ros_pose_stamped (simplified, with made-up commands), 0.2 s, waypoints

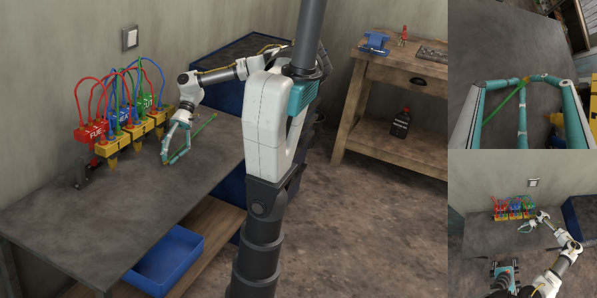R 489 -240 16, -13 75 -65, 80 47 38, 22, tips 0 -15 198, 22 13 200, -10 6 199. Base. Camera -289 876 929, 38 -76 -53, -87 -49 8
pose: {position: {x: 0.4892, y: -0.2397, z: 0.0163}, orientation: {x: -0.384, y: -0.823, z: -0.343, w: 0.239}}
gripper: {position: 0.0215}
thumb: {thumb_x: 0.0000, thumb_y: -0.0146, thumb_z: 0.1977}
index: {index_x: 0.0217, index_y: 0.0128, index_z: 0.1996}
middle: {middle_x: -0.0100, middle_y: 0.0061, middle_z: 0.1987}
base: {forward: 0.0000, left: 0.0000, turn_left: 0.000}

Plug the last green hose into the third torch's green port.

pose: {position: {x: 0.4896, y: -0.2405, z: 0.0185}, orientation: {x: -0.366, y: -0.787, z: -0.409, w: 0.282}}
gripper: {position: 0.0211}
thumb: {thumb_x: 0.0000, thumb_y: -0.0144, thumb_z: 0.1978}
index: {index_x: 0.0220, index_y: 0.0127, index_z: 0.1992}
middle: {middle_x: -0.0096, middle_y: 0.0066, middle_z: 0.1993}
base: {forward: 0.0000, left: -0.0001, turn_left: 0.000}
